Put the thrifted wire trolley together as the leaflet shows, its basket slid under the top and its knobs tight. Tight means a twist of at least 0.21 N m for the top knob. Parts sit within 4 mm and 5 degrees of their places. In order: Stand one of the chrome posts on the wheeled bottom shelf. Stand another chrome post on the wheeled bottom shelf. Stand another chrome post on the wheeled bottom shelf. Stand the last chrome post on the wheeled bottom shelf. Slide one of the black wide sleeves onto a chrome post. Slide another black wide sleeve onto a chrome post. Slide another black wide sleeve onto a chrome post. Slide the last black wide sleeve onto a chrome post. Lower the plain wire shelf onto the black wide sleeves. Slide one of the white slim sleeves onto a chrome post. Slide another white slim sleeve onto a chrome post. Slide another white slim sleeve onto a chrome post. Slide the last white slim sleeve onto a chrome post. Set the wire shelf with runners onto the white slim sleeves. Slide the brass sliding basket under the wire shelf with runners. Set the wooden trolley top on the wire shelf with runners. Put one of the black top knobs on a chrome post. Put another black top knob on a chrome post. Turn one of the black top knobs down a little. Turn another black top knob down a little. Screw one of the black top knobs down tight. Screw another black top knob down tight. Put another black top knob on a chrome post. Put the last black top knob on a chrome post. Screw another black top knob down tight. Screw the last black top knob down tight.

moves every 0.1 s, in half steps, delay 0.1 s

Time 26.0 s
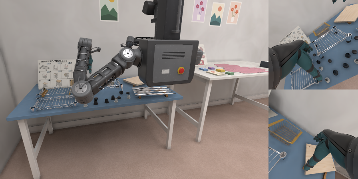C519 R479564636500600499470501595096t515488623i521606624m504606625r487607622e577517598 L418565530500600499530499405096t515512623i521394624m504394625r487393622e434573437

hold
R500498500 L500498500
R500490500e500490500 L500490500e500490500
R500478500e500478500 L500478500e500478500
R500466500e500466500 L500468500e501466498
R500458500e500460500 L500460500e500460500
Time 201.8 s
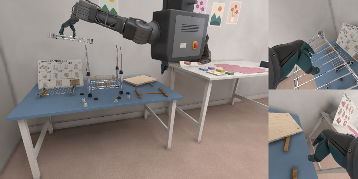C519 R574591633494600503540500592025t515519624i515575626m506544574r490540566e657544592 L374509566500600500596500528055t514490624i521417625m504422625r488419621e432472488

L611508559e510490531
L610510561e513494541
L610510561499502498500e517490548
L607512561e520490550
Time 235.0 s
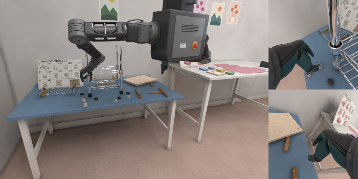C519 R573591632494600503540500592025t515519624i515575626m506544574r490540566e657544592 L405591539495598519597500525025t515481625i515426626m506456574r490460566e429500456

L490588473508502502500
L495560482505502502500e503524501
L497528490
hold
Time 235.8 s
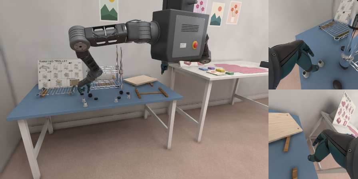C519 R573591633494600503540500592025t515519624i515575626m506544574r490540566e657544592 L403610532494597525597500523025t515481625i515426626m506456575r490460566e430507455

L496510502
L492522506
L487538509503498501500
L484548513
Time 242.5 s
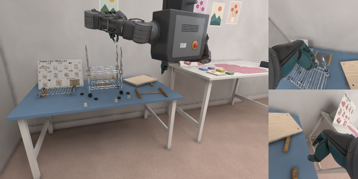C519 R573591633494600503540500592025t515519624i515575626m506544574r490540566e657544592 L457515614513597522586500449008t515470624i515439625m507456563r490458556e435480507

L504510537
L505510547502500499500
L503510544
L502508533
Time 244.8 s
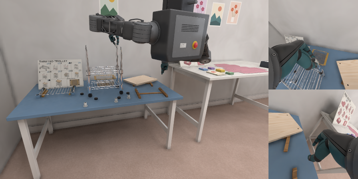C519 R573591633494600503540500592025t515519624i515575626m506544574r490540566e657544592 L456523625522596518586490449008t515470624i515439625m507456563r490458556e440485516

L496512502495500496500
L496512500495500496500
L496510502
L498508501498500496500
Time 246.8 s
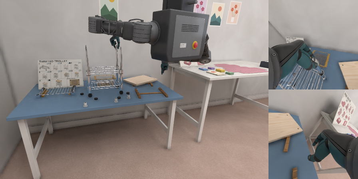C519 R574591633494600503540500592025t515519624i515575626m506544574r490540566e657544592 L457532624513596523586500449008t515470624i515439625m507456563r490458556e438488515

L500512500
L500506500
Lt502488497m500499499r500499499
hold
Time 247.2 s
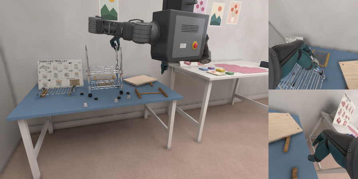C519 R573591633494600503540500592025t515519624i515575626m506544574r490540566e657544592 L457535624513596523586500449008t515470624i515439625m507456563r490458556e438488515

hold
Lt501494499i501505499
Lt499500500i500501500m500501501r500501501
Lt500502500i500498500
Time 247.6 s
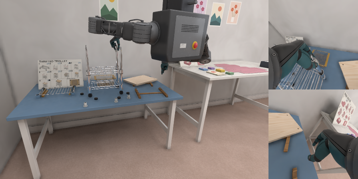C519 R573591633494600503540500592025t515519624i515575626m506544574r490540566e657544592 L457535624513596523586500449010t516471625i515438626m507455563r490458556e438488515

Lt500504500i500496500
Lt500510500i500489500m500500502r500501502
Lt499510500i499488500m500502504r500501505
Lt499506500i499492500m500502507r500502506
Li500497500m500501507r500501506
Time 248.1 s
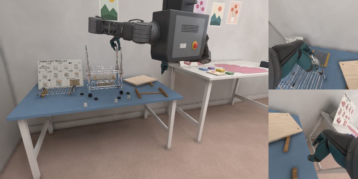C519 R573591633494600503540500592025t515519624i515575626m506544574r490540566e657544592 L457535624513596523586500449024t515481625i515427626m507457566r490459559e438488515

Lm499499506r500500505
hold
L500498500m500499502r500500502
hold
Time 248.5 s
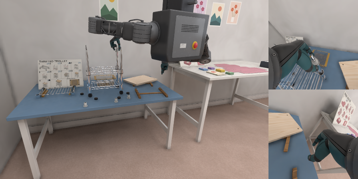C519 R573591633494600503540500592025t515519624i515575626m506544574r490540566e657544592 L457535624513596523586500449025t515481625i515425626m506457573r490459565e438488515

L497496495m500500501
L491494487
L484488470
L475482454500502500500
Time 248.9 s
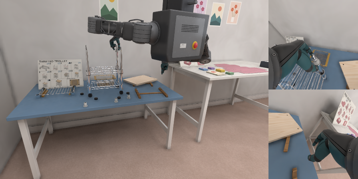C519 R574591633494600503540500592025t515519624i515575626m506544574r490540566e657544592 L456534623513596523586500449025t515481625i515425626m506457574r490460566e438488514

L474486430502510499500
L477500410501522497500
L482520390502534495500e459518368
L489532377503546494500e467524345
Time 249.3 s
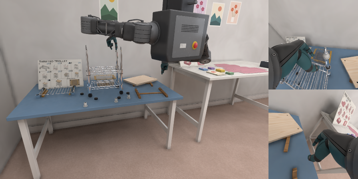C519 R573591633494600503540500592025t515519624i515575626m506544574r490540566e657544592 L452533608517596522581500441025t515481625i515425626m506457574r490460566e431489500

L494542370505552493500e481528333
L496546366502554492500
L499552371502554492500
L502560381502552492500
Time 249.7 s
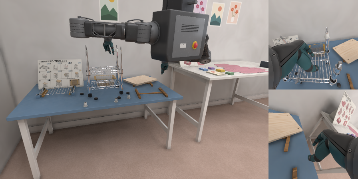C519 R573591632494600503540500592025t515519624i515575626m506544574r490540566e657544592 L451541582528594517555498417025t515481625i515425626m506457574r490460566e427494468

L508580396502548492500
L515596410502546492500
L523610420502544492500
L526614425502542492500
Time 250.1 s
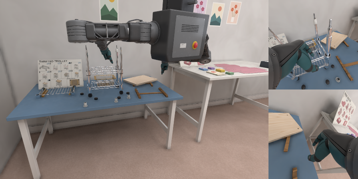C519 R573591632494600503540500592025t515519624i515575626m506544574r490540566e657544592 L454557561538592508525498403025t515481625i515425626m506457574r490460566e432499446

L524616426503540494500
L522616427503540494500
L517618434502536495500
L507620446503530496500
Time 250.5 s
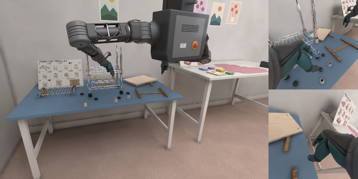C519 R574591632494600503540500592025t515519624i515575626m506544574r490540566e657544592 L460580546543590498498499400025t515481625i515425626m506457574r490460566e435502440

L492622464502520499500
L478622480502510499500e483532550
L472606490e485530549
L476578497
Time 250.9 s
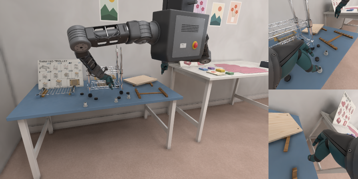C519 R574591632494600503540500592025t515519624i515575626m506544574r490540566e657544592 L458604538545589494486500401025t515481625i515425626m506457574r490460566e433507445

L486546496
L495520498
hold
hold
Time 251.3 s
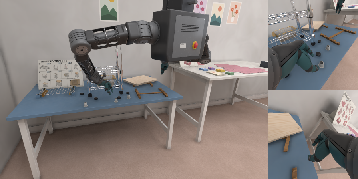C519 R574591632494600503540500592025t515519624i515575626m506544574r490540566e657544592 L455612538544589494486500401025t515481625i515425626m506457574r490460566e432511451

hold
hold
L507508501
L514518501
L526532502
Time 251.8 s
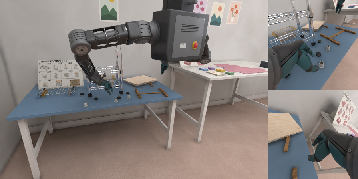C519 R573591632494600503540500592025t515519624i515575626m506544574r490540566e657544592 L455613538544590494486500401025t515481625i515425626m506457574r490460566e432511451

L532540501
L532544501
L526544502
L516538500
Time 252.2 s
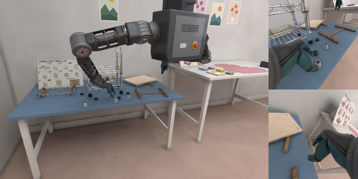C519 R574591633494600503540500592025t515519624i515575626m506544574r490540566e657544592 L461620538544589494486500401025t515481625i515425626m506457574r490460566e431515454

L509532500
L504522500
L502514499
L500506500
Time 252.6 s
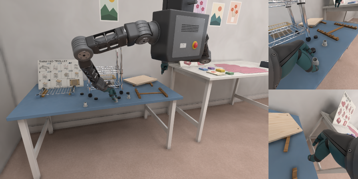C519 R573591633494600503540500592025t515519624i515575626m506544574r490540566e657544592 L464627538544589494486500401025t515481625i515425626m506457574r490460566e432519457

hold
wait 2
Lt500494500i500506500
hold
Lt500494500i500506500
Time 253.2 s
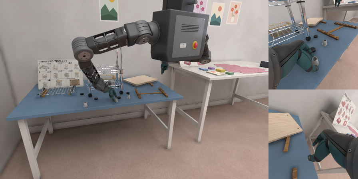C519 R573591633494600503540500592025t515519624i515575626m506544574r490540566e657544592 L464627538544590494486500401024t515480625i515426626m506457574r490460566e432520457

Lt500495500i500506500
Lt500495500i500506500
Lt500495500i500506500
Lt500495500i500507500
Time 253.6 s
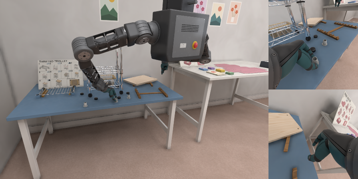C519 R573591633494600503540500592025t515519624i515575626m506544574r490540566e657544592 L464627538544590494486500401013t515473625i515434626m506457574r490460566e432520457

Lt500495500i501507500
Lt500496499i500505499
Lt500492497i501508497m500500498r500500498
Lt501487496i502512495m500500497r500500497
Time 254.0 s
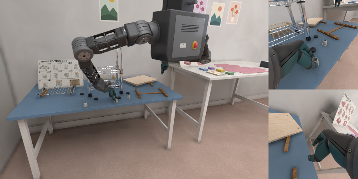C519 R573591633494600503540500592025t515519624i515575626m506544574r490540566e657544592 L463627538544590494486500401009t515471625i516438627m506457574r490460566e432520457

hold
Lt501486496i502512496m500500497r500500497
Lm500500497r500500497
Lt501487496m500500497
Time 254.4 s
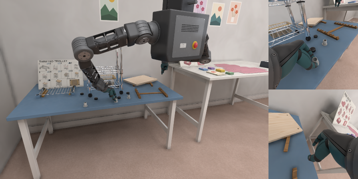C519 R573591633494600503540500592025t515519624i515575626m506544574r490540566e657544592 L464627538544590494486500401008t515470625i516439625m506456571r490460563e432520457

Lm500500497r500499497
L500498500
Lt502487497m500500497r500499497
L500496500
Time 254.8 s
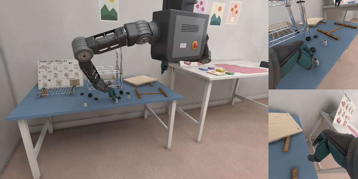C519 R573591633494600503540500592025t515519624i515575626m506544574r490540566e657544592 L464627538544590494486500401007t515470624i516439626m506456567r490459559e432520457

L500490500m500500497r500499498
L500476500
L500458500
L496436502m500499498r500499499
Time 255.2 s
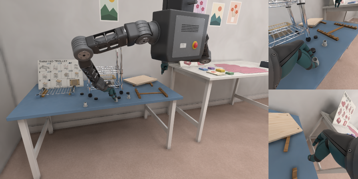C519 R574591633494600503540500592025t515519624i515575626m506544574r490540566e657544592 L464625538544590494486500401008t515470625i516439626m506456564r490458557e432519456

L494414506
L489394513
L485378519500498500500
L481368524500496500500
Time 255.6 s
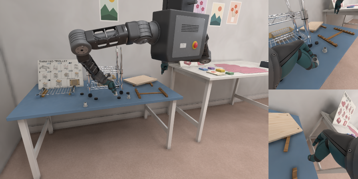C519 R573591633494600503540500592025t515519624i515575626m506544574r490540566e657544592 L462609539544590494486501401008t515470625i516439626m506455562r490457556e432510450

L479364525499496498500
L480362526499496498500
L482362530499494498500
L488366536500486500500
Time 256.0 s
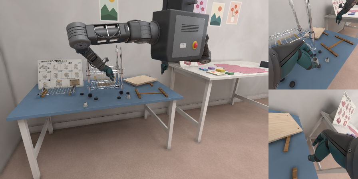C519 R573591632494600503540500592025t515519624i515575626m506544574r490540566e657544592 L458582545544590496489500401008t515470625i516439626m506455562r490457556e434503442

L494370544499478498500
L499372553499470498500
L503374560499464498500
L509374563500460500500
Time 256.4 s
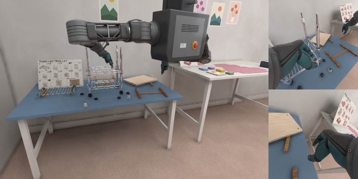C519 R574591632494600503540500592025t515519624i515575626m506544574r490540566e657544592 L456556554545590501503500400008t515470625i516439626m506455562r490457556e435500440

Re500500500 L513376563502460499500e484476538
L519378560502464499500e483468548
L525382555501468497500
L528400544499476498500
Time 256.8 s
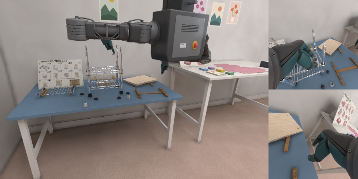C519 R574591633494600503540500592025t515519624i515575626m506544574r490540566e657544592 L458531567542590513529500404008t515470625i516439626m506455562r490457556e432495447

L526428531500484500500
L517458518500492500500
L508482507502496499500
hold
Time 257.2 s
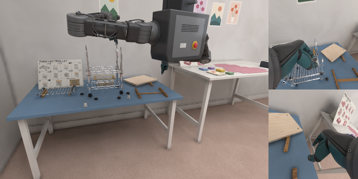C519 R573591633494600503540500592025t515519624i515575626m506544574r490540566e657544592 L463516574540590518541500409008t515470625i516439626m506455562r490457556e429490456

hold
hold
hold
hold
L506504508
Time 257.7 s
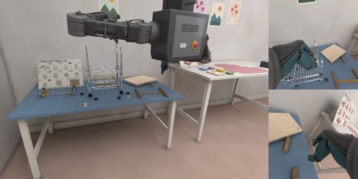C519 R573591633494600503540500592025t515519624i515575626m506544574r490540566e657544592 L463515574541589519541501409008t515470625i516439626m506455562r490457556e429490456

L515506515
L526510527
L533512532
L529510530
